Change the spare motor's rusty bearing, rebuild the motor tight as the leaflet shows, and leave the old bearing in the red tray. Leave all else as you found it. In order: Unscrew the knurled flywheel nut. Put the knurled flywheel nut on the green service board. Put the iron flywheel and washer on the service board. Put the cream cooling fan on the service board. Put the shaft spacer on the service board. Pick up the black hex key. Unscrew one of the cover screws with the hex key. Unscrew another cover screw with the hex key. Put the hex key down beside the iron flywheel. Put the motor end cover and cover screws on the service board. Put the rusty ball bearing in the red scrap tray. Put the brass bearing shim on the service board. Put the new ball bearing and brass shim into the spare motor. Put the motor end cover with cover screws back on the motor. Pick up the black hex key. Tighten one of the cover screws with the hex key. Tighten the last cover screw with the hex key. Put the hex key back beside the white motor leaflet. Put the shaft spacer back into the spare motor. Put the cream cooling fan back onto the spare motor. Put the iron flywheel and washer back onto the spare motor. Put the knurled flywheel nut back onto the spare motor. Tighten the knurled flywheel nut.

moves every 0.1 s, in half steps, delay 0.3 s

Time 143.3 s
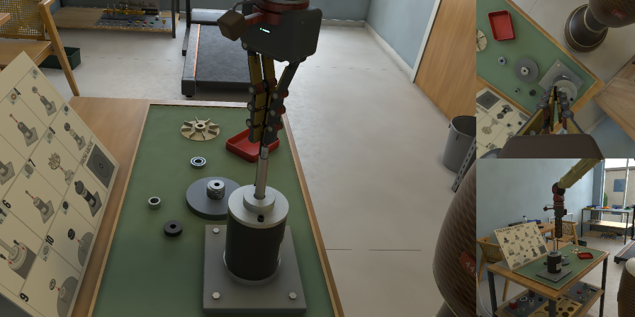C535 R514577380500600500570500429003e605454386

R495502506500396500500
R495500506500382500500
R495500503500378500500
R494500501500378500500
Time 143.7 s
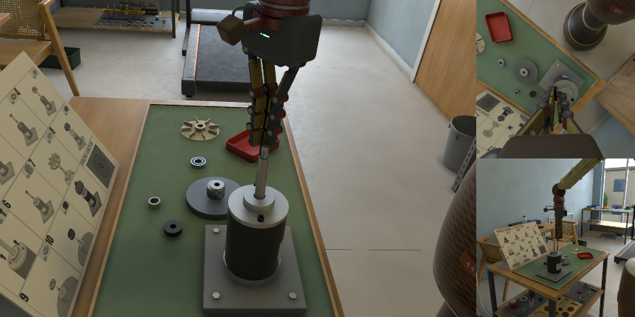C535 R514579380500600500575500434003e604455386

R494500498500378500500
R495500496502376501500
R497500495502376501500
R498500493500378500500
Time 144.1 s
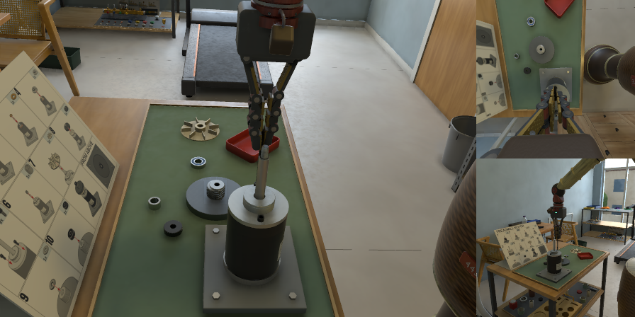C535 R512579381500600500599500516003e603455386

R498500493500378500500
R499500492500376500500
R502500491500376500500
R505500491500378500500
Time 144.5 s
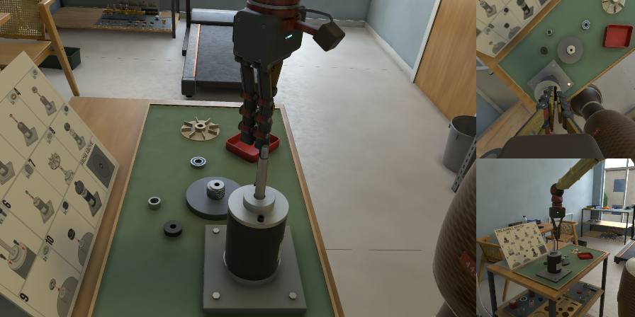C535 R511579379500600500558500581003e602456385

R506498492500388500500
R504492495500444500500
R502486501500510500500
R501486506499568502500
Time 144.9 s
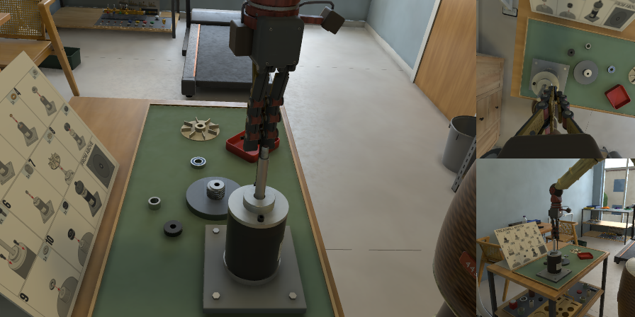C535 R511579378500600500462500593003e602456385

R501492508497604500500
R502496510498620499500
R502496510500622500500
R504496508500620500500
